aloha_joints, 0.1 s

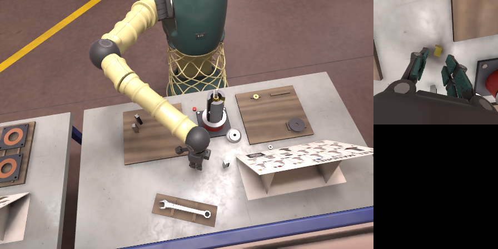R joints 110 26 64 75 -68 -79 -21, 899 -122 51, 0 -1 -100, -90 44 -1, 42. Torso joints 508. Base. Camera 1200 -153 993, -46 1 -89, 13 99 -6
[1.925, 0.452, 1.118, 1.311, -1.190, -1.385, -0.366, 0.38, 0.508, 0.000, 0.000, 0.000]

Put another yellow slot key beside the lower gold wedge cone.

[1.914, 0.450, 1.105, 1.312, -1.193, -1.364, -0.357, 0.38, 0.508, 0.000, 0.000, 0.000]
